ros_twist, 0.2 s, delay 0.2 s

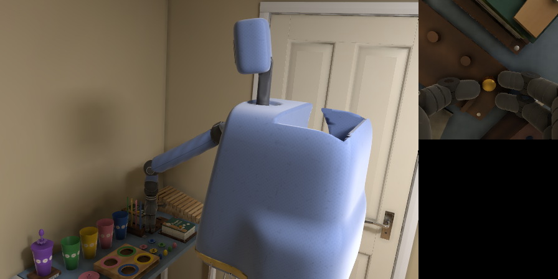R 825 -443 9, 0 1 -100, -59 81 1, 20, tips 0 -22 158, 15 21 160, -15 20 160. Base. Camera -347 992 1034, 48 -84 -26, -86 -51 6

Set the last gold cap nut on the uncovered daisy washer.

twist: {linear: {x: -0.003, y: 0.002, z: -0.002}, angular: {x: 0.00, y: 0.00, z: 0.00}}
gripper: {position: 0.013}
thumb: {thumb_x: 0.000, thumb_y: 0.024, thumb_z: 0.007}
index: {index_x: 0.000, index_y: -0.024, index_z: -0.002}
middle: {middle_x: 0.000, middle_y: -0.024, middle_z: -0.001}
cmd_vel: {linear: {x: 0.000, y: 0.000}, angular: {z: 0.00}}
